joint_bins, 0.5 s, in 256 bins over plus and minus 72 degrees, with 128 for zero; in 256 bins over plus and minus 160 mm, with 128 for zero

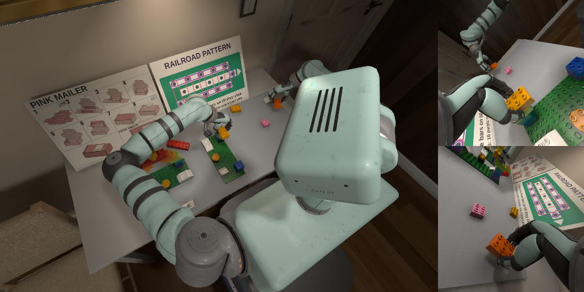R joints 26 69 -16 91 121 -80 -25, 481 -380 64, 0 0 -100, 54 84 0, 27, tips 13 17 104, 18 56 105, 3 57 105. L joints 80 38 -70 100 109 -63 -1, 431 -43 108, -2 -1 -100, 2 100 -1, 28, tips 13 -17 105, 17 -57 105, 4 -58 105. Torso joints 253. Base. Camera 35 232 798, 42 -28 -86, -50 -86 4

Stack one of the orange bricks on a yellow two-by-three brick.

128 128 128 128 128 128 128 35 128 129 127 128 127 127 128 128 128 129 129 128 129 129 127 129 134 128 136 128 129 119 128 128 119 128 128 128 128 128
